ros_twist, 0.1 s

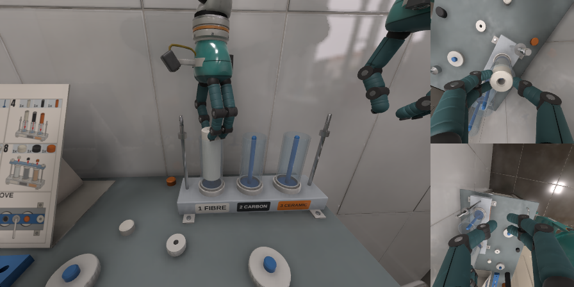R 401 -262 1043, 0 -1 -100, -98 -21 0, 16, tips 0 -17 145, 12 16 147, -12 16 147. L 498 -11 982, -1 1 -100, 90 44 -1, 32, tips 0 25 145, 12 -24 146, -12 -24 146. Base. Camera 201 -4 1077, 92 -4 -39, -5 -100 0

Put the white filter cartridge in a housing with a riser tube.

right_twist: {linear: {x: 0.000, y: 0.000, z: 0.000}, angular: {x: 0.00, y: 0.00, z: 0.00}}
right_gripper: {position: 0.016}
right_thumb: {thumb_x: 0.000, thumb_y: 0.000, thumb_z: 0.000}
right_index: {index_x: 0.000, index_y: 0.000, index_z: 0.000}
right_middle: {middle_x: 0.000, middle_y: 0.000, middle_z: 0.000}
left_twist: {linear: {x: 0.000, y: 0.000, z: 0.000}, angular: {x: 0.00, y: 0.00, z: 0.00}}
left_gripper: {position: 0.017}
left_thumb: {thumb_x: 0.000, thumb_y: 0.018, thumb_z: 0.007}
left_index: {index_x: 0.000, index_y: -0.011, index_z: 0.005}
left_middle: {middle_x: 0.000, middle_y: -0.026, middle_z: 0.010}
cmd_vel: {linear: {x: 0.000, y: 0.000}, angular: {z: 0.00}}
